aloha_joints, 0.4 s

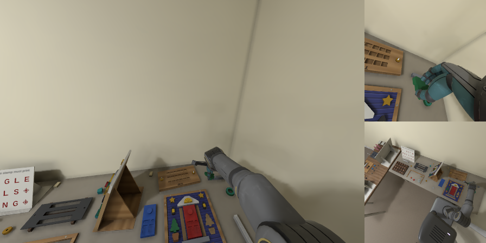R joints -40 -6 -45 115 -27 39 44, 469 -75 149, -1 6 -100, 84 -54 -4, 21, tips 13 24 104, 20 57 105, 5 58 105. Torso joints 414. Base. Camera 30 143 643, 91 -15 -39, -17 -99 0
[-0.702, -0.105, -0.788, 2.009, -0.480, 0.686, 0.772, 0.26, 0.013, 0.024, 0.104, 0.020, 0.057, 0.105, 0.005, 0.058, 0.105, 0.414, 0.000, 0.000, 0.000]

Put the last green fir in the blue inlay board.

[-0.626, -0.316, -0.438, 2.225, -0.796, 1.121, 1.671, 0.08, 0.014, 0.040, 0.099, 0.019, 0.049, 0.103, 0.005, 0.049, 0.102, 0.414, 0.000, 0.000, 0.000]
